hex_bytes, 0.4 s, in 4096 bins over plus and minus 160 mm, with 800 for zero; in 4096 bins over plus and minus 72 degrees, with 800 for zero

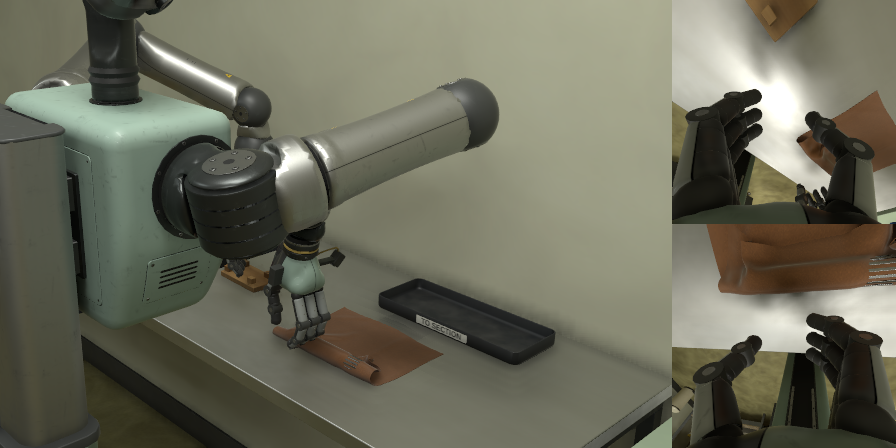R -71 685 1387, -13 98 12, 67 17 -72, 51, tips 0 -35 145, 23 33 146, 0 34 147, -23 34 146. L -143 663 1612, 1 100 0, 100 -1 -2, 50, tips 0 34 145, 23 -33 146, 0 -33 146, -23 -33 147. Base. Camera 759, 0 34 94, 100 -1 0

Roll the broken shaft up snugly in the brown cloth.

81280C8108008008009718008008008008008008008008008008008007FA80E80080080080097E800800800800800800800800800800800800800800800
